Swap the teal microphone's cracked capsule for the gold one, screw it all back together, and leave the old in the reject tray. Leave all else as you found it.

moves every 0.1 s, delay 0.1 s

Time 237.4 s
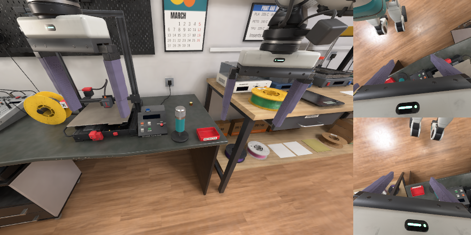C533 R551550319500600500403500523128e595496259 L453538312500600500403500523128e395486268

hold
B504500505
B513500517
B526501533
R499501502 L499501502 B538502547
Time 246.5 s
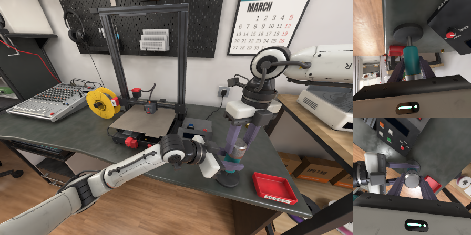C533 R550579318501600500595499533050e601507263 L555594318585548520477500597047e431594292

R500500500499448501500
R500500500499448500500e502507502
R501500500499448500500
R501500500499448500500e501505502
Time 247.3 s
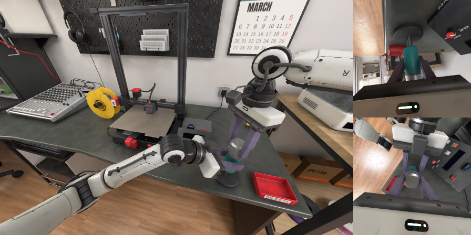C533 R550579318500600501465499594050e603514264 L555594318585548520477500597047e431594292

R501500500499448500500e500506503
R501500500499448500500
R501500500500448500500
R501500500500449499500
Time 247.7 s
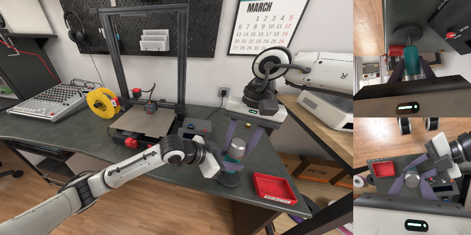C533 R550579318500600500408499540050e604517265 L555595318585548521477500597047e431595292

R501500500500452499512
R501500501500470500500
R501500501500490499500
hold
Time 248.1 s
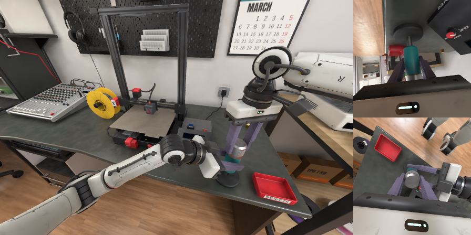C533 R550579318499600500403499476050e605521266 L555595318585548521477500597047e431595292

R499500500500500500500
hold
R499500499500504500500e499496499
R500500499500523500500e499493498
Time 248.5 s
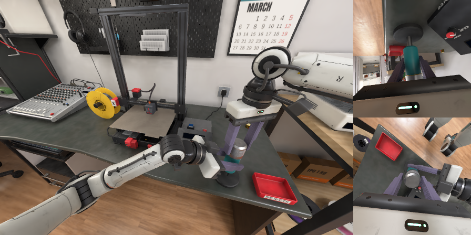C533 R550579318500600500403500475062e604521267 L555595318585548520477500597047e430595292

R500500500500544500500
R500500500500553500500
R500499500500554500500
R500499500500554500500e498490497
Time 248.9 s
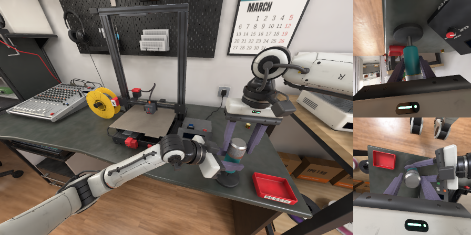C533 R550579318500600500405500530062e604518266 L555594318585548520477500597047e431594292

R500500500500554500500
R500500500500554500500
R500500500500554501500
R500500500500554500500e498490496
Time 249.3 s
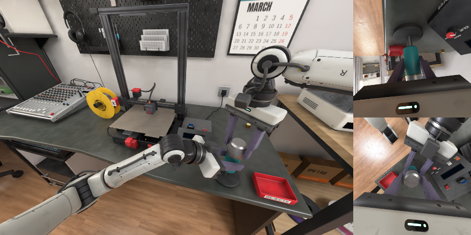C533 R550578318500600500458500591062e603514265 L555594318585548520477500597047e431594292

R500500499500554500500
R500499500500554500500
R500500500500554500500
R500500500500554500500e496489497
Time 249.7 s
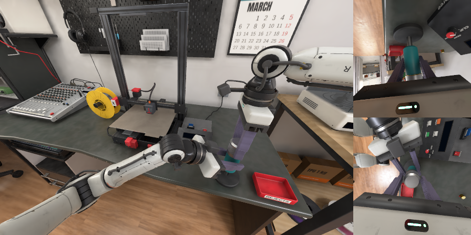C533 R550578318500600500538500592062e602510264 L555594318585548520477500597047e431594292

R499500500500554500500
R500500500500554500500
R500500500500554500500
R500499499500554499500e494487496
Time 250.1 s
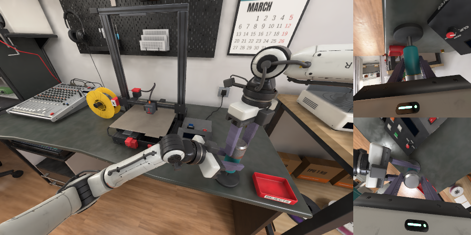C533 R550579318500600500594501534062e600506262 L555594318585548520477500597047e431594292

R500499500500554499500
R500500500500554500500
R500500500500554500500
R500500500500554500500e491485495
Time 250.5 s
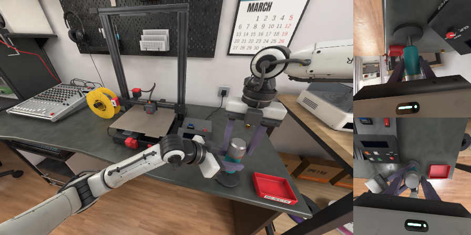C533 R550579318500600500588500453062e598501261 L555594318585548520477500597047e431594292

R500500500500551500500
R500499500500531500500
R500500500500510500500
R500500500
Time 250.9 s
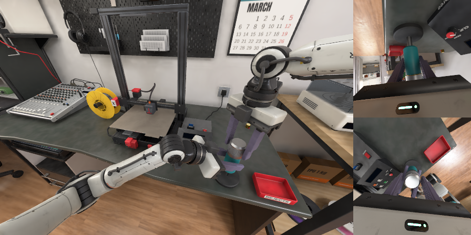C533 R550579318500600500539500408062e595496259 L555595318585548520477500597047e431595292

R500500500500500499475
hold
hold
hold
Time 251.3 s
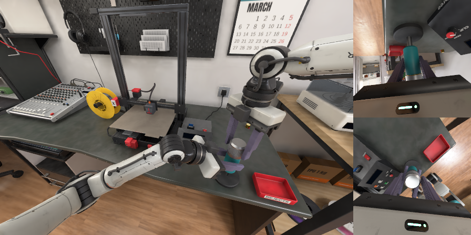C533 R550579318500600500537500407062e594496259 L555595318585548520477500597047e431594292

hold
hold
R500500500500496501500
R500500500500477501500
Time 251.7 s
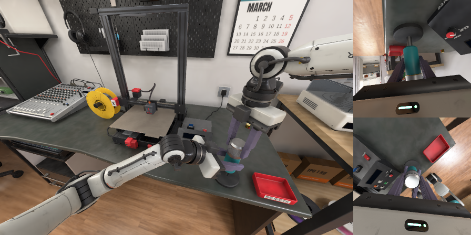C533 R550579318500600500538499407050e594496259 L555595318585548520477500597047e430594292

R500500500500456500500
R500500500500447501500
R500500500500446501500
R500500500500446501500e507510502
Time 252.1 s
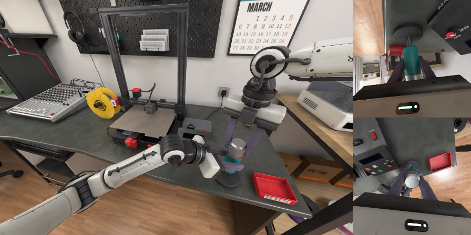C533 R550579318500600500581500441050e597500261 L555594318585548520477500597047e430594292

R500500500500446501500
R500500500500446501500
R500500500500446501500
R500500500500446501500
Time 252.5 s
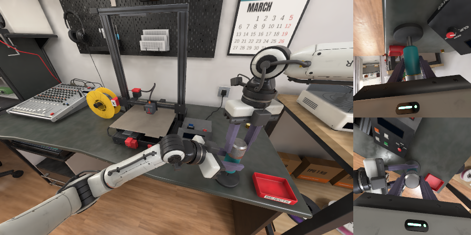C533 R550579318500600500598500520050e600505262 L555594318585548520477500597047e431594292

R501500500500446501500e504509502
R501500500499446500500
R501500500499446500500
R501500500499446500500
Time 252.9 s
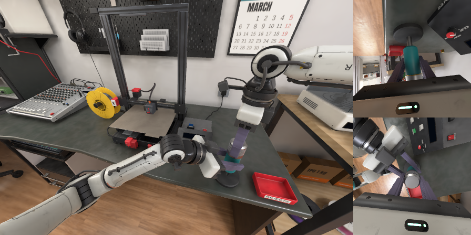C533 R550578318500600500551500586050e602509263 L555594318585548520477500597047e431594292

R501500500499446500500
R501500500499446500500e502507502
R501500500499446500500
R501500501499446500500
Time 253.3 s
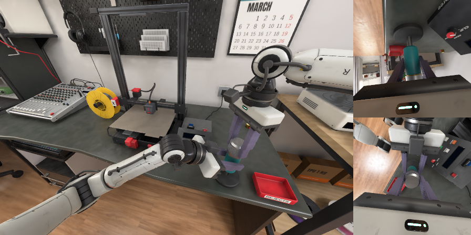C533 R550578318500600501471500596050e603514264 L555594318585548520477500597047e431594292

R501500501499446500500
R501500501500446500500e500504502
R501500501500446500500
R501500501500446499500
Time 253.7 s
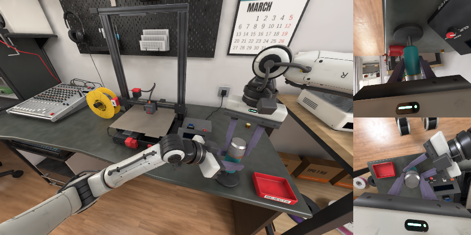C533 R550578318500600500410499543050e604517265 L555594318585548520477500597047e431594292

R501500501500449500512
R501500501500469500500
R500500501500490499500
hold
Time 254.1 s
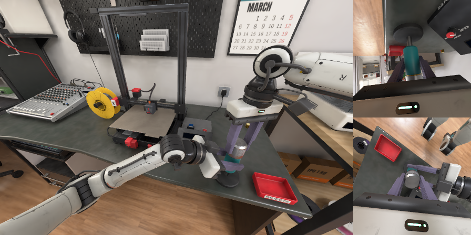C533 R550578317499600500403499477050e604520266 L555594318585548520477500597047e431594292

R500500501500500500500
hold
hold
hold
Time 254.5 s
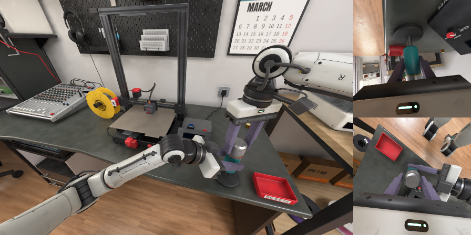C533 R550578318500600500403500475062e604520266 L555594318585548520477500597047e431594292

hold
hold
R500500499
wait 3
R500500500500523500500
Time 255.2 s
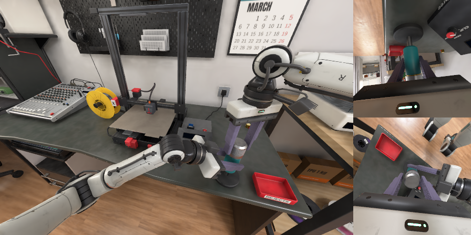C533 R550578317500600500403500475062e604520266 L555594318585548520477500597047e431594292

R500500500500546500500e498493499
R500500500500554500500
R500499500500554500500
R499500500500554500500e498491498
